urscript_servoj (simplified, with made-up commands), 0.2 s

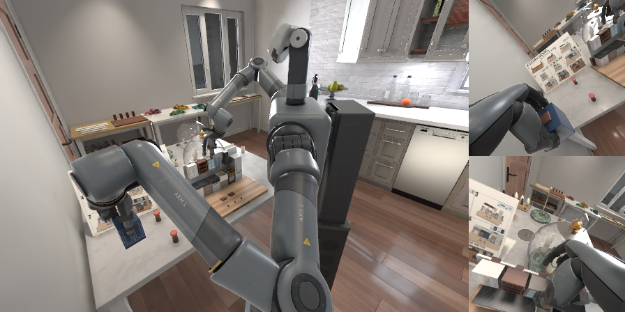R joints -54 141 56 127 -105 68 -48, 439 -185 1085, 12 20 -97, 63 -77 -8, 33, tips 17 12 123, 27 80 125, 6 44 75, -13 41 67. L joints -6 66 29 126 87 -84 -8, 463 380 1173, 2 1 -100, -83 56 -1, 44, tips 17 -15 124, 26 -76 125, 6 -76 125, -14 -43 56. Torso joints 757. Base. Camera 114 673 1524, 19 -87 -45, -98 -19 -5
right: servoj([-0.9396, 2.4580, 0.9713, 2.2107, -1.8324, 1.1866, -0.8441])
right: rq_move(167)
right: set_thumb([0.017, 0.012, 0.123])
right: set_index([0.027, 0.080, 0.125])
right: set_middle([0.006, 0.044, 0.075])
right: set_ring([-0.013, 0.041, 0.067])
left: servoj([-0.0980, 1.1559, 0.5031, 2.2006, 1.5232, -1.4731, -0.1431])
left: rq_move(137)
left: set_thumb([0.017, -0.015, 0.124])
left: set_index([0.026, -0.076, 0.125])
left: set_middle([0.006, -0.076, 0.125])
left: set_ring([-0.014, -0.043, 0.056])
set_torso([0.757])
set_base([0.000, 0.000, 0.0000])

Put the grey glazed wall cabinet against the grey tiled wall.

right: servoj([-0.9455, 2.4654, 0.9682, 2.2093, -1.8382, 1.1819, -0.8368])
right: rq_move(165)
right: set_thumb([0.016, 0.012, 0.123])
right: set_middle([0.006, 0.044, 0.074])
right: set_ring([-0.013, 0.040, 0.067])
left: servoj([-0.0987, 1.1537, 0.4973, 2.1988, 1.5187, -1.4685, -0.1458])
left: rq_move(176)
left: set_thumb([0.019, -0.037, 0.119])
left: set_index([0.025, -0.065, 0.123])
left: set_middle([0.006, -0.066, 0.122])
left: set_ring([-0.013, -0.043, 0.057])
set_torso([0.783])
set_base([0.000, 0.000, -0.0002])
